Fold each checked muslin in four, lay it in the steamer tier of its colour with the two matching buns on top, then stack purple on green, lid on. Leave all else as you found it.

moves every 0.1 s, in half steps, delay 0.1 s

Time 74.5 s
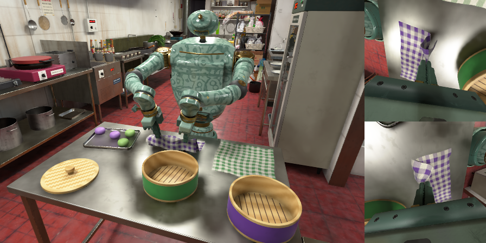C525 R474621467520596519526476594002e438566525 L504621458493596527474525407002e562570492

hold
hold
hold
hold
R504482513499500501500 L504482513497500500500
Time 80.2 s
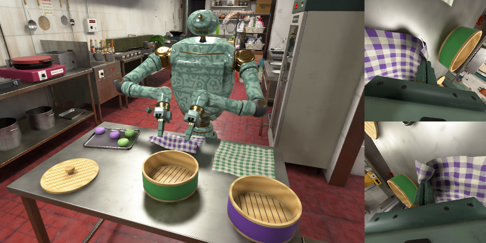C525 R476624472495574432521567571002e417583548 L506623463469574440480433428002e594595500

R495526483503500500500 L497526481
R494524481506500497500 L495524480507500499500
R494524481510500496500 L494524481511500498500
R494522481513500496500 L494522481511500498500
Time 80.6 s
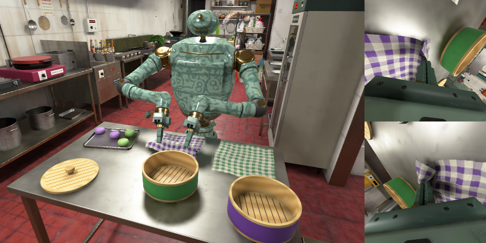C525 R474630467496576435521564574002e419584547 L505630459469576443479436426002e592595500

R495518483510500496500 L495518483509500498500
R496510490506500497500 L498510491506500497500
hold
hold
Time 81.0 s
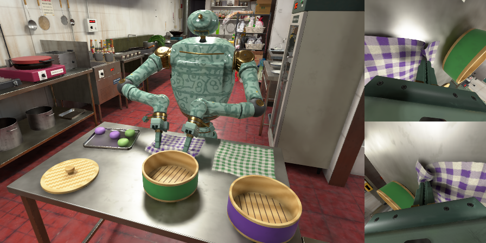C525 R473634464497580440522559578002e420584545 L504633456470580448478441422002e591595499

hold
hold
R500500500511500498500 L500500497511500498500
R499502499524500494500 L500502497524500494500
R499502496530500492500 L499502496532500490500
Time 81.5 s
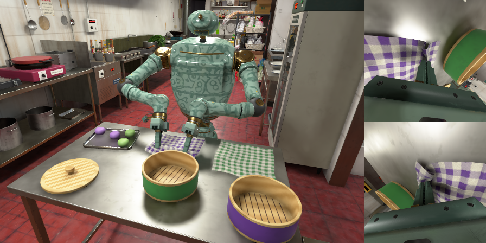C525 R473634464498584445523554581002e421582543 L504633455471583453477446419002e589593498

R499500496532500490500 L500502497533500489500
R500500497534500490500 L500498497534500490500
R500500500534500490500 L500498497534500490500
R501498499532500490500 L500498497532500490500
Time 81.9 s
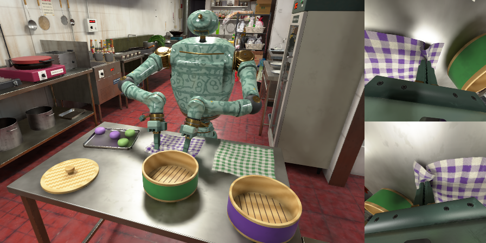C525 R473635463504594468526530592002e425578537 L503634454478594475474470408002e581588495

R499498499527500491523 L499498499527500491523
R499496499520500492500 L500496500522498494500
R500496500516500494500 L500494500517498495500
R500488500514500495500 L500488500513500496500
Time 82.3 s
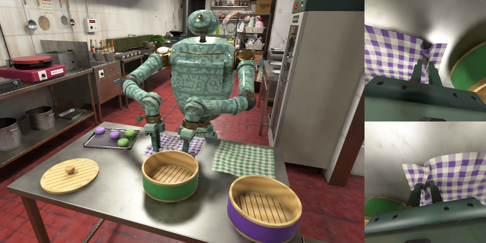C525 R473634463510598486527511596025e430576532 L503634454484598494473490404025e574583494

R501478501513500496500 L501480501512500495500
R503462506510500499500 L504462504510500496500
R501448513508500500535 L509446510506500497535
R493436525507500507500 L525438515501500489500
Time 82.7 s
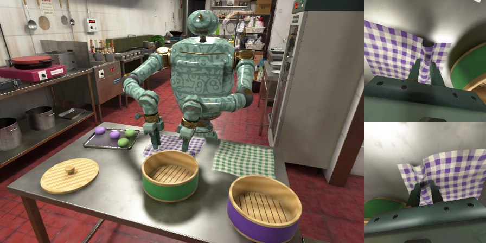C525 R473628463512599495527502596025e431571530 L504628455486599503473499404039e573579492

R486432535506500516500 L537436517497500481500
R484442533506500519500 L539444516495500483500
R489458526505500514500 L531460513497500484500
R496478514502502509500 L517480506
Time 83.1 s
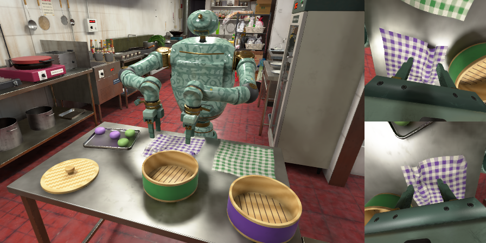C525 R470615470502600499527501596060e427562530 L511615458497600500473499404060e577571489

hold
hold
hold
R499502501500498500496 L500502503500500500496
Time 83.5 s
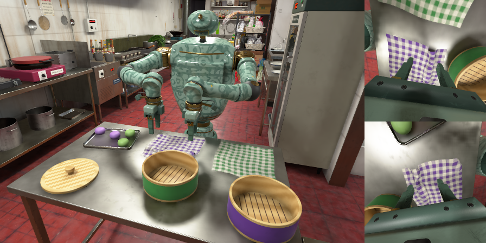C525 R470614471499600499528501596060e427561530 L512614458500600500473500404060e577570488

R498516504501500499500 L500516506500502500500
R500536508 L497534508
R499560514500502500500 L494556511500502500500
R498572515500502500500 L494570514499504499500
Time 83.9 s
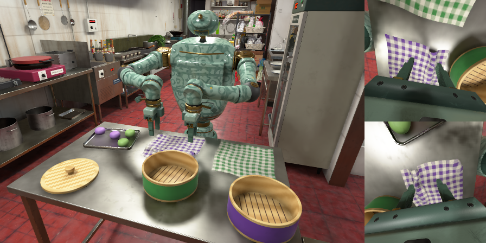C525 R470618471500600500528500596056e427563531 L512618459500600500472500404056e577573489

R498568513500502500500 L497566511
R500556506500502500500 L498552507499502501500
R501546504 L498544504
R500536503 L499536501
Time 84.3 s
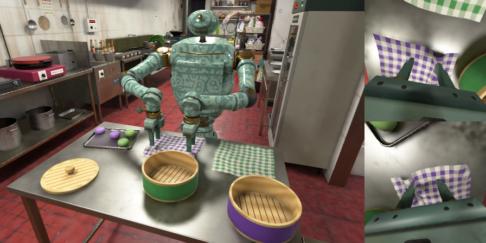C525 R469634474500600501529499596056e427573533 L511633461500600500470500405056e576582493

R499522501 L499522501
R501512501 L501510501
R501506501 L501506501
R501506501 L501506501
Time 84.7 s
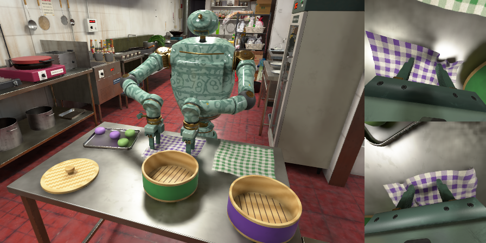C525 R469638474500600500529500596056e428575533 L511637461500600500470499405056e576584494

R501508501 L501508501
R501508501501500499490 L501508501501500499490
R501506501501500499490 L503506500501500499490
R503506500500500500490 L503506500503500500490
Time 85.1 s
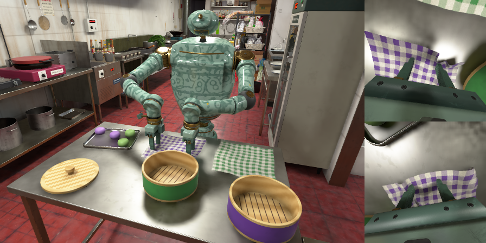C525 R469638474500600500529500596047e428575533 L510637461500600499470499405046e576584494

R504506502500500500490 L506506500503500500490
R504506502501500499490 L506506500503500500490
R504506499501500499490 L506508500501500499490
R504506499500500500490 L504506502501500499490
